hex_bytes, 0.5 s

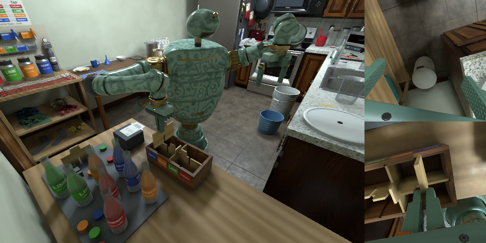R -92 423 583, 0 100 0, -78 0 62, 5. L 386 266 722, 0 100 0, 94 0 34, 110. Base. Camera 615, 0 55 83, 100 0 0

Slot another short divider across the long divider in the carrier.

7BB793881800800800FF6800800800800800800000800800800
